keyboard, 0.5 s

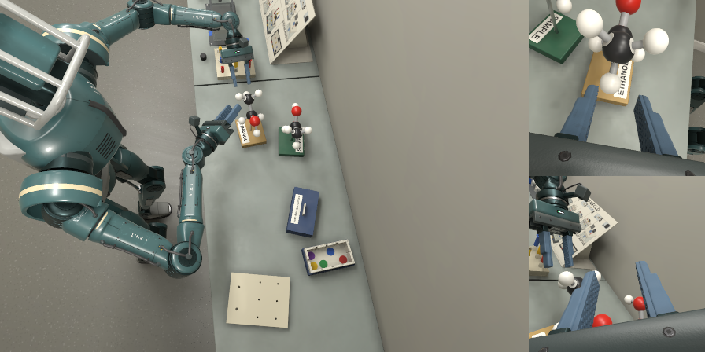R -39 998 630, 52 1 85, 61 -70 -37, 40. L -13 1117 821, 21 64 -74, -96 1 -27, 40. Base. Camera 1292, 6 93 37, 100 -6 0

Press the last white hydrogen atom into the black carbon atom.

L> a59 r23 w17
